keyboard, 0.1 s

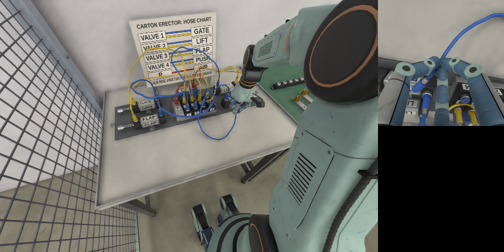R 221 472 447, 0 100 1, -100 0 0, 1, tips 0 -10 147, 6 5 146, -5 6 146. Base. Head -17 53. Camera 553, 0 80 60, 100 0 0

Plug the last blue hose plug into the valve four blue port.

> d9 r8 s14 e6 x1
